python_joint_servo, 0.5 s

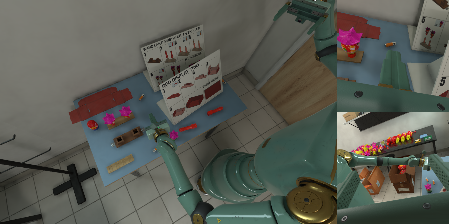R joints 50 53 -5 106 -70 91 -55, 395 -225 595, 4 100 -8, 99 -5 -15, 110. L joints 36 41 -46 79 -140 14 6, 642 260 179, 87 -36 -34, -38 -92 1, 0. Torso joints 428. Base. Camera 362 462 997, 26 -32 -91, -73 -68 3
right.servo_j([0.873, 0.926, -0.092, 1.851, -1.227, 1.595, -0.957])
right.gripper.move(0.110)
left.servo_j([0.635, 0.715, -0.807, 1.376, -2.447, 0.242, 0.097])
left.gripper.move(0.000)
torso.move(0.428)
base.move(0.000, 0.000, 0.000)

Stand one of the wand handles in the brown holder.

left.servo_j([0.697, 0.747, -0.858, 1.416, -2.300, 0.448, 0.142])
left.gripper.move(0.034)
